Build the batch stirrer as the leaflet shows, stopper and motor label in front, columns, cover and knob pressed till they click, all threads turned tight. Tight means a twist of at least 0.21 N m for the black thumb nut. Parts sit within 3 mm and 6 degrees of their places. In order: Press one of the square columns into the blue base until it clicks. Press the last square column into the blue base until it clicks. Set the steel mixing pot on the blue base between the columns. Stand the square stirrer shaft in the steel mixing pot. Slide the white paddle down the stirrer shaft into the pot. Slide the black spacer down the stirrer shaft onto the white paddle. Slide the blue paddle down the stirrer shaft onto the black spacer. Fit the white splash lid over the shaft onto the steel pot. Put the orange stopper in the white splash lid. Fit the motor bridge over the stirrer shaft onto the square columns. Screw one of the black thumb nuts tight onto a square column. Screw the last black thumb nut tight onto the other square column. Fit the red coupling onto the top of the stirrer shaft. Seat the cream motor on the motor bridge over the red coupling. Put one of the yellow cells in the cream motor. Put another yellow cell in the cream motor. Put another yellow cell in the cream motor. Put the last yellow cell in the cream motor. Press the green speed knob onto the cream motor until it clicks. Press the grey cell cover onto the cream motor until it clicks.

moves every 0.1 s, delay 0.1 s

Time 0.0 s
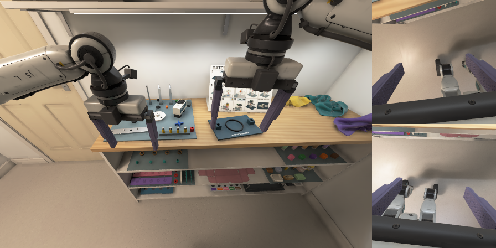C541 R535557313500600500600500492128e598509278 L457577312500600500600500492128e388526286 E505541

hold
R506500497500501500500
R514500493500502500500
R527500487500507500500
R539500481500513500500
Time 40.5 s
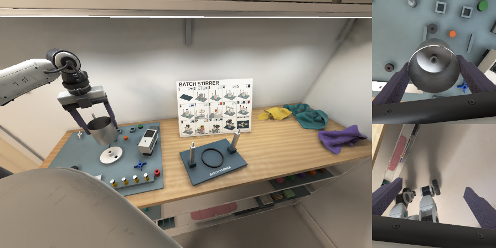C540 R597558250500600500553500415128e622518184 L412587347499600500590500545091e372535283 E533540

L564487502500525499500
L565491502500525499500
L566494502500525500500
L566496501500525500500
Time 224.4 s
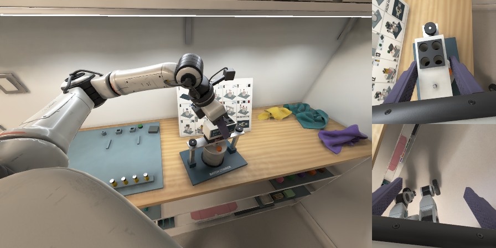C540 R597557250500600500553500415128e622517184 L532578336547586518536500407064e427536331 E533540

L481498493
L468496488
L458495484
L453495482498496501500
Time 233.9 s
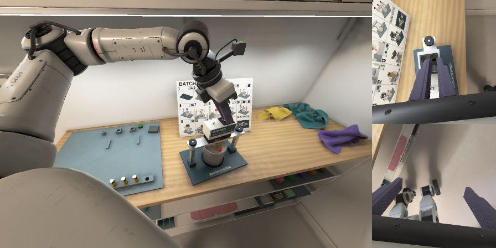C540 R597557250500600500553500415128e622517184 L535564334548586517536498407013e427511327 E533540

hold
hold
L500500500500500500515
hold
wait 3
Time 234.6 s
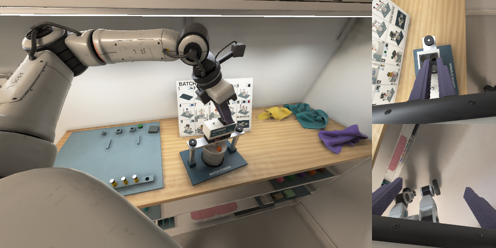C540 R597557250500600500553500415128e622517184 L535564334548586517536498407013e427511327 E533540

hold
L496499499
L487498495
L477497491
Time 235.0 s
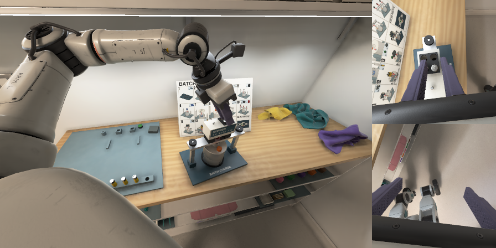C540 R596557250500600500553500415128e621517184 L534564334548586517536498407028e427511327 E533540

L468496488
L462497488500497500500
L457500491500488500500
L455506496500476501500
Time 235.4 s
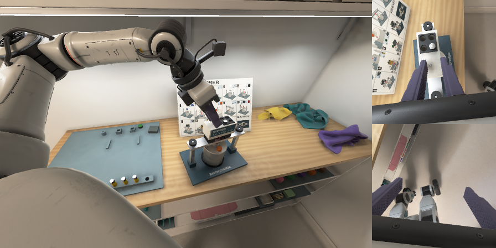C540 R597557250500600500553500415128e622517184 L521563329548586518537499407028e414514323 E533540

L458513504499464501500e486498491
L461519511499456501500e500493498
L463523514500453501500e512492505
L464524513500453501500e521492509
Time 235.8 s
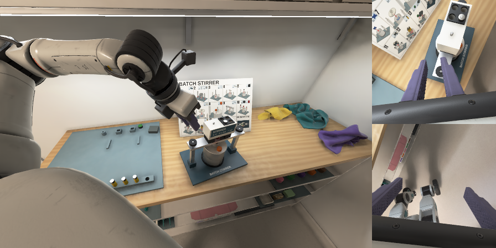C540 R597557250500600500553500415128e622517184 L502568330533586539578498437028e406515319 E533540

L465525508499453501500e526493511
L465525502499453501500e529494511
L465525494500454501500e530496511
L465523486500454501500
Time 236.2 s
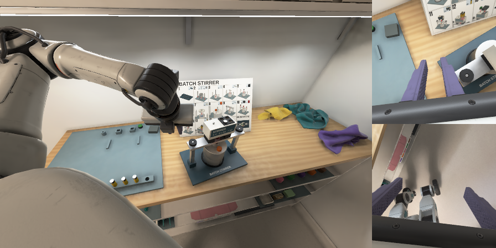C540 R597557250500600500553500415128e622517184 L486579334499586550600499504028e416512323 E533540

L466522480500453500500
L468521476500453500500e518501506
L469519474499453500500e510496501
L470518473499453500500e500501500
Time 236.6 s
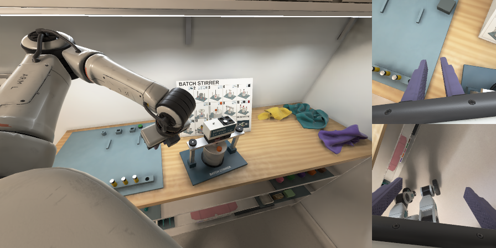C540 R597557250500600500553500415128e622517184 L471589325466586537573500569028e426512327 E533540

L470517472500453500500
L471517472500455500500
L472518473500461499500
L473516475500470499500
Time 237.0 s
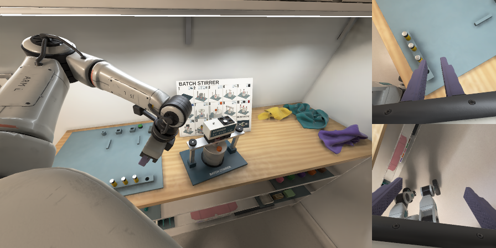C540 R596557250500600500553500415128e622517184 L458597313450586505510500599028e422516327 E533540

L479512482500483500500
L486508489500493500500
L494504495
hold
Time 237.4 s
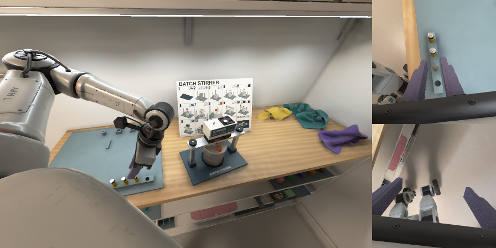C540 R597557250500600500553500415128e622517184 L448603305451587490480500598028e410522323 E533540

hold
L499507502
L498514502499501501500
L499516501
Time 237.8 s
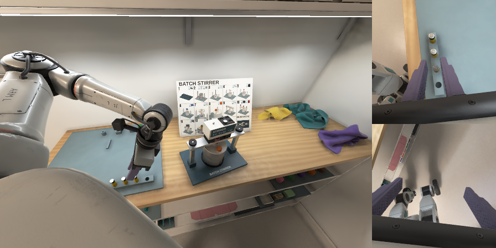C540 R597557250500600500553500415128e622517184 L448604305451587490480500598028e410523323 E533540

L500514501
L500508500
hold
hold
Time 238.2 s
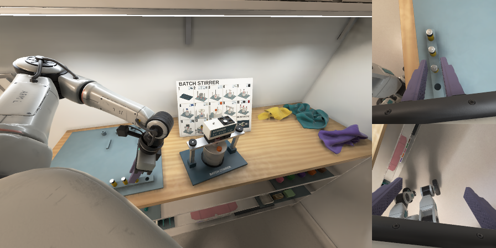C540 R597557250500600500553500415128e622517184 L447610305450586489480501598028e412525324 E533540

L500500500500500500472
hold
hold
hold
L500498500
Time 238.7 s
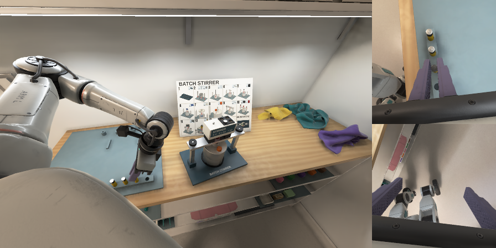C540 R597557250500600500553500415128e622517184 L447610305450586490480501598013e412525324 E533540

L500490500
L501481500
L510479500
L521481500500503500500
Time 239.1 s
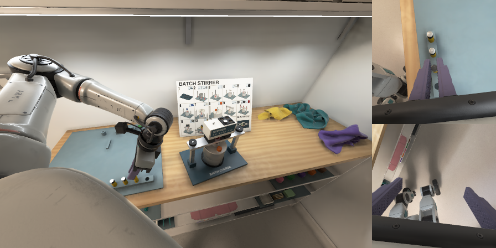C540 R597557250500600500553500415128e622517184 L448605305451586490480501598013e410523324 E533540

L538479502500514500500
L552476503500526500500
L560473505500536500500e573473507
L562471506500542500500e569464495
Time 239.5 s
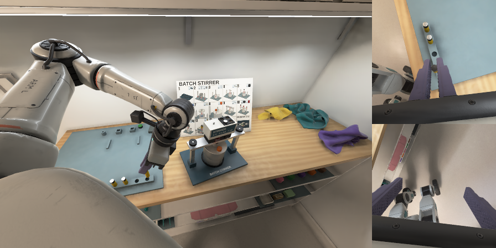C540 R597557250500600500553500415128e622517184 L463596306449586501502500600013e429516329 E533540

L562469508500545499500e558457483
L562467510499545499500e543461478
L562465512499545500500e528474482
L562464513500545499500e517484487
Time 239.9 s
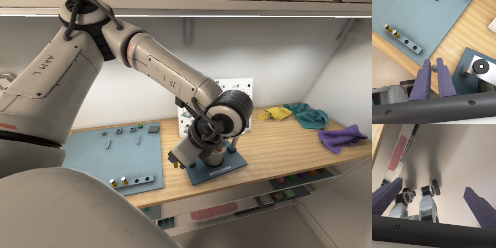C540 R597557250500600500553500415128e621517184 L491582309461586532564501577013e456499323 E533540

L561463516500545499500e507489492
L560462519500546500500e499493496
L558462523501546499500e491498501
L554464528501544499500e485503505
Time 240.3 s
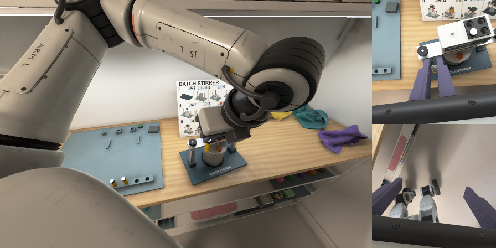C540 R597557250500600500553500415128e622517184 L518565316490587549598501518013e460494319 E533540

L543471534501536499500e483507508
L530480538501526499500e485510509
L516491535500515499500e488511508
L506500526500506500500e491509506
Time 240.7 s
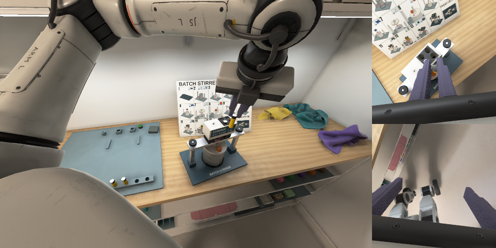C540 R597557250500600500553500415128e622517184 L538552330517586547593501464013e455497322 E533540

L501503514501502500500
hold
L499501501
hold
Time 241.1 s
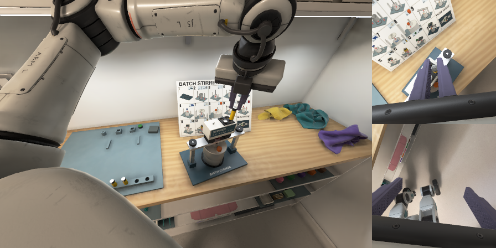C540 R597557250500600500553500415128e622517184 L539552337521586546591501458013e453499323 E533540

hold
hold
L499501499
L499502499499500499500
L499502499499500498500
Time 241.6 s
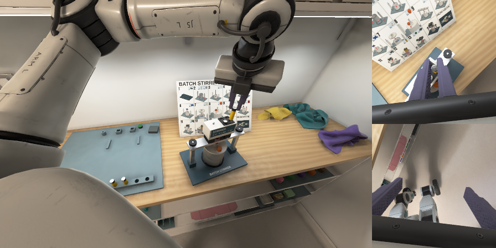C540 R597557250500600500553500415128e622517184 L539553337520586546591501458013e452499323 E533540

L499503498500500498500
L500503499500500498500
L501503501
L501503502
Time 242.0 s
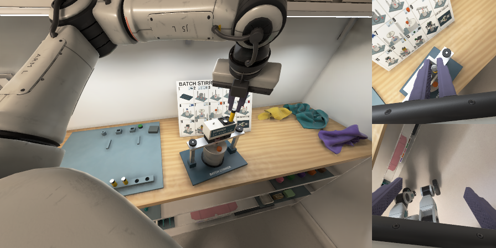C540 R597557250500600500553500415128e622517184 L539554337523586546591498458013e451500324 E533540

L501502502
L500502501
L500502500
L500503500
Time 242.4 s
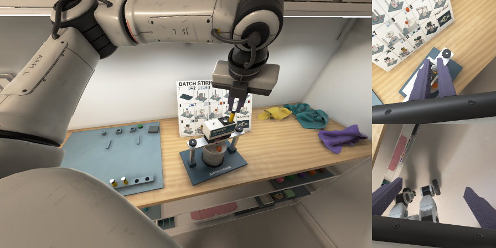C540 R597557250500600500553500415128e622517184 L539555337523586546591498458013e451501324 E533540

L500504499
L500505499
L500505500
L500506500
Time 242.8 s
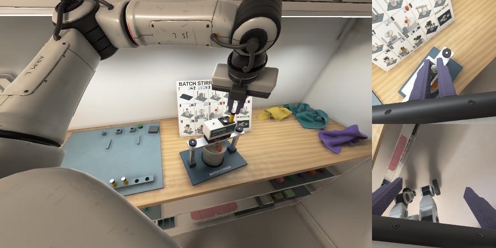C540 R597557250500600500553500415128e622517184 L539557337523586546591498459013e451501325 E533540

L500506500
L500505500
L500505500
L500506500
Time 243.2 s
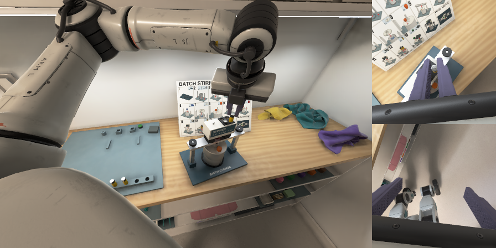C540 R597557250500600500553500415128e622517184 L539559337523586546591498458013e451502325 E533540

L500506500
L500505500
L500505500
L500506500
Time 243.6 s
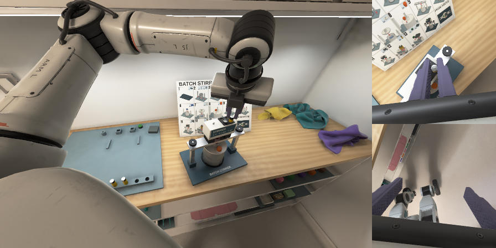C540 R597557250500600500553500415128e622517184 L539562337523586546591498459013e451503326 E533540

L500506500
L500505500
L500504500
L500503500
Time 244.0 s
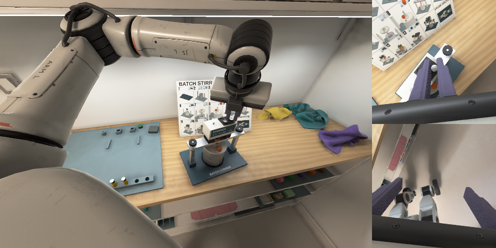C540 R597557250500600500553500415128e622517184 L539564337523586546591498459013e451504326 E533540

hold
hold
L500501500500500500515
hold
hold
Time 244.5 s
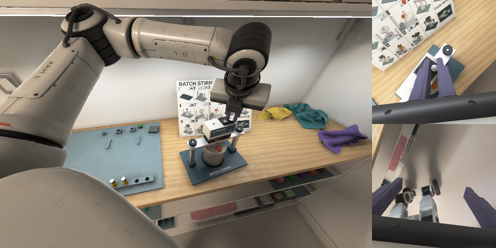C540 R597557250500600500553500415128e622517184 L539565337523586546591498458013e451505326 E533540

hold
L501501505
L505499514
L510498523
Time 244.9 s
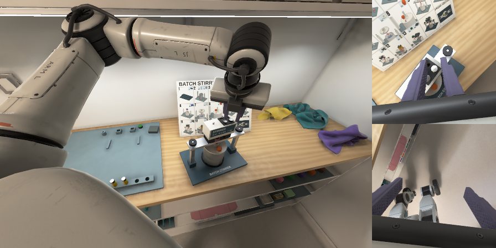C540 R597557250500600500553500415128e622517184 L540565339523586546591498459028e451505326 E533540

L512497528
L508499530500499500500
L496504529500495500500
L480512526501488500500
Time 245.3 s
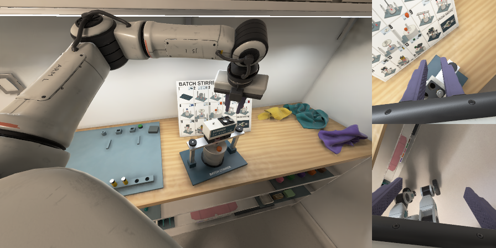C540 R597557250500600500553500415128e622517184 L543564351522586546592498460028e454507327 E533540

L461519522501474500500e491503502
L450522514500462500500e495499500
L447520502500456500500
L447517490500453501500
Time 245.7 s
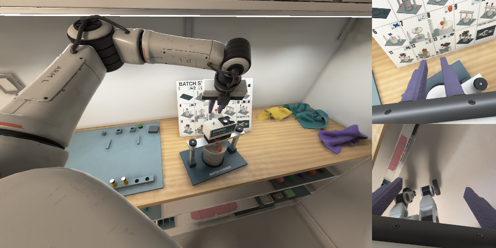C540 R597557250500600500553500415128e622517184 L525573359500586551600498504028e451508328 E533540

L448515481499452501500
L449513474499452501500e503498499
L451512470499453501500e501487495
L454510467500453501500e496486495
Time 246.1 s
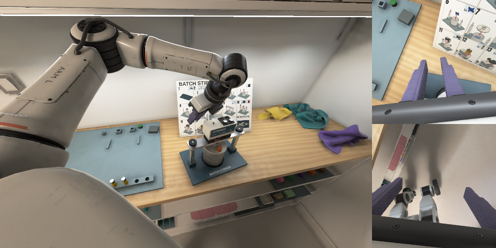C540 R597557250500600500553500415128e622517184 L502579350466586537572498569028e452509328 E533540

L456510465499452500500e488496499
L457511464499452500500
L458511464499452500500
L459511464499453500500
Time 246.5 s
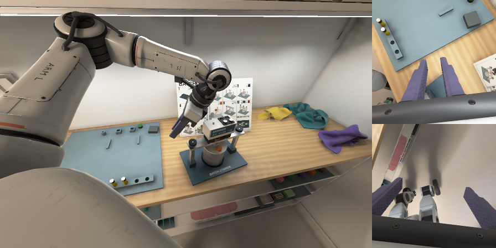C540 R596557250500600500553500415128e622517184 L483584335450587505507498600028e446506327 E533540

L461512464498453500500e453510498
L463513465498452500500e445515494
L463513467499452500500
L463515469500453500500
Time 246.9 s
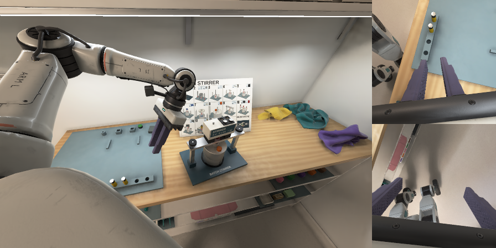C540 R596557250500600500553500415128e621517184 L466589319460587470439500579028e425512326 E533540

L464516472500454500500
L466517475499458500500
L466519477499466500500
L467519480500475501500
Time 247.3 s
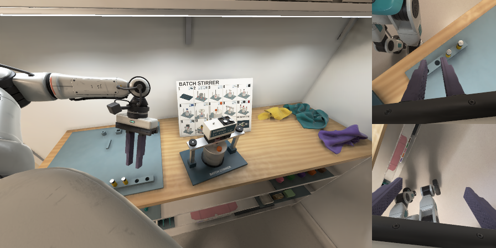C540 R597557250500600500553500415128e622517184 L450597307489587451403501524028e393526312 E533540

L474515485500487501500
L483510490500496501500e486512480
L493505496e494501492
L498502499e500498500
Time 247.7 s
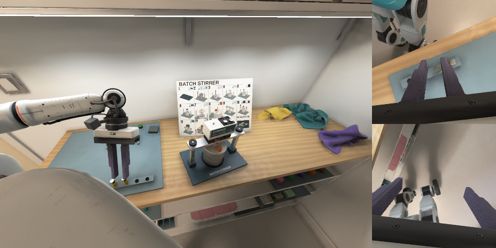C540 R597557250500600500553500415128e622517184 L440603301497587450400500505028e379540295 E533540

hold
hold
L499507500
L499513500
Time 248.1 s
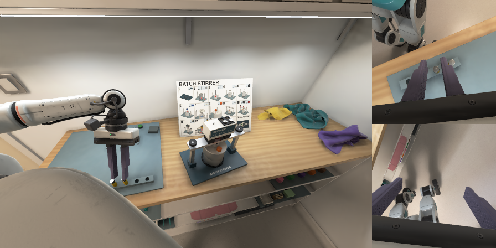C540 R597557250500600500553500415128e622517184 L440604301497587450400500506028e379540295 E533540

L499515501
L499514501
L499509500
L500503500
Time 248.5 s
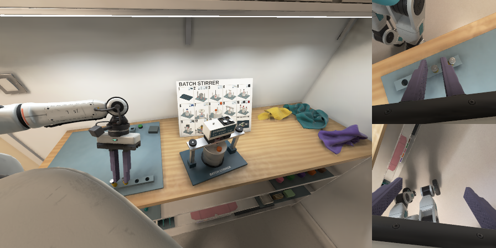C540 R597557250500600500553500415128e622517184 L440610301497586450400500506028e379539296 E533540

hold
hold
L500500500500500500472
hold
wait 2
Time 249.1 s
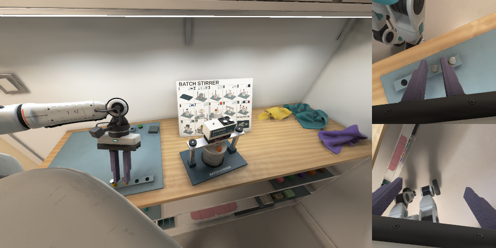C540 R597557250500600500553500415128e622517184 L440610301497587450400500506022e379539296 E533540

hold
hold
L500494500
L500484500
L505476503500501500500
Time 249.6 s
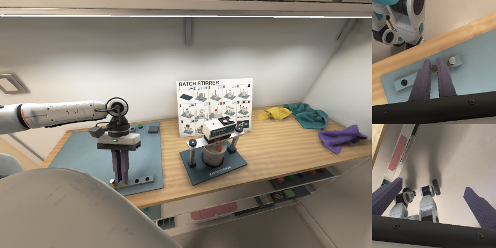C540 R597557250500600500553500415128e622517184 L440609301497587450400500506013e379539295 E533540

L513474507499504500500
L524475514499515500500
L535477522500529500500e548470555
L541480527500539500500
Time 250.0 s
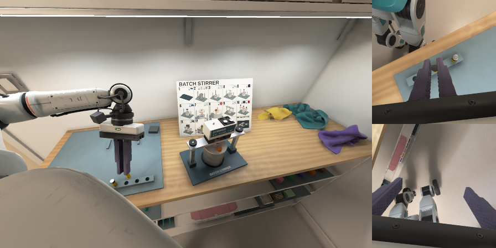C540 R597557250500600500553500415128e622517184 L445598304492586451401500517013e385534304 E533540

L542484530500545500500
L541486533500549499500
L541487535500550499500e573472523
L542487536501550499500e568463510
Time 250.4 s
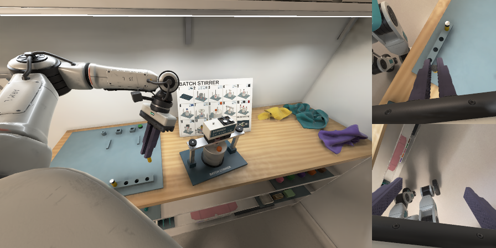C540 R596557250500600500553500415128e622517184 L463590318462586466434500575013e416522326 E533540

L543486537501550499500e561463500
L545485537501550499500e551472495
L546483536501550499500e540482494
L548480533501550499500e529487494
